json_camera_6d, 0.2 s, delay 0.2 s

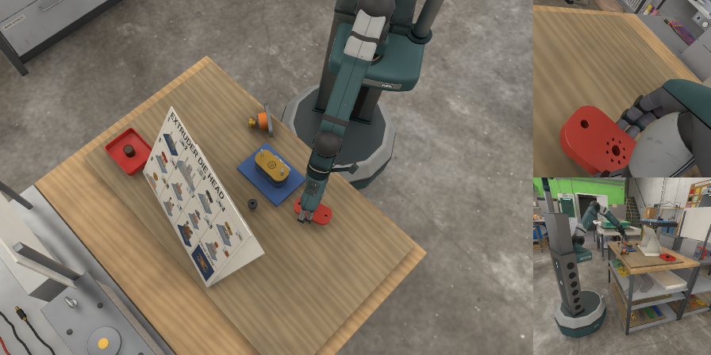R 136 96 1349, 8 44 90, -48 80 -35, 50, tips 15 14 124, 21 78 126, 4 79 125. Base. Camera 2137, 1 -39 -92
{"arm": {"position": [0.136, 0.096, 1.349], "rotation": [0.871, 0.406, -0.277, -0.485, 0.803, -0.346], "gripper": 0.050, "thumb": [0.015, 0.014, 0.124], "index": [0.021, 0.078, 0.126], "middle": [0.004, 0.079, 0.125]}, "base": [0.000, 0.000, 0.000]}

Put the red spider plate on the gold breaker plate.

{"arm": {"position": [0.109, 0.042, 1.283], "rotation": [0.842, 0.451, -0.296, -0.534, 0.775, -0.337], "gripper": 0.035, "thumb": [0.019, 0.050, 0.115], "index": [0.020, 0.055, 0.121], "middle": [0.004, 0.065, 0.122]}, "base": [0.000, 0.000, 0.000]}
